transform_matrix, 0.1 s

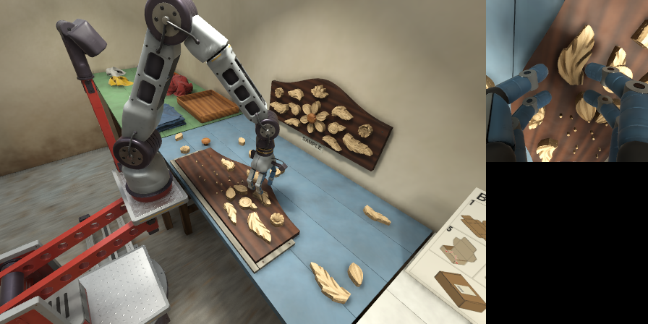R 641 -275 77, -1 0 -100, -96 -28 1, 42, tips 19 -29 146, 18 29 147, -18 29 146, -18 -28 146. Base. Camera 203 -753 669, 47 64 -60, 81 -58 1
matrix: 0.283 -0.959 -0.013 0.641 -0.959 -0.283 -0.003 -0.275 -0.001 0.013 -1.000 0.077; gripper: 0.042; thumb: 0.019 -0.029 0.146; index: 0.018 0.029 0.147; middle: -0.018 0.029 0.146; ring: -0.018 -0.028 0.146
base: 0.000 0.000 0.000

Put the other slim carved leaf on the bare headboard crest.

matrix: 0.283 -0.959 -0.009 0.704 -0.959 -0.283 -0.001 -0.269 -0.002 0.009 -1.000 0.076; index: 0.018 0.029 0.146; ring: -0.018 -0.029 0.146
